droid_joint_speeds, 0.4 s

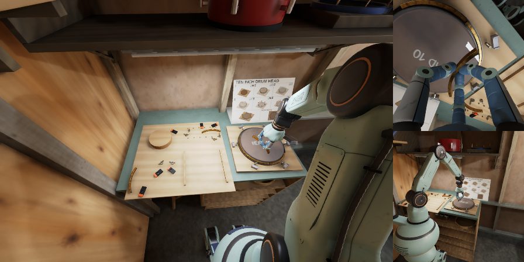R joints 25 25 108 6 41 -126, 411 -198 117, -1 1 -100, -12 99 1, 4, tips 0 -13 146, 6 5 144, -7 6 144. Torso joints 281. Base. Head -5 50. Camera 49 203 707, 64 -6 -77, -9 -100 0

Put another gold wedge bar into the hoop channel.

[0.39, 0.48, -0.74, 0.04, 0.28, 0.15, 1.00, 0.000, 0.000, 0.000, 0.000, 0.000, 0.000, 0.000, 0.000, 0.000, 0.000, 0.000, 0.000, 0.000, 0.00, 0.00]
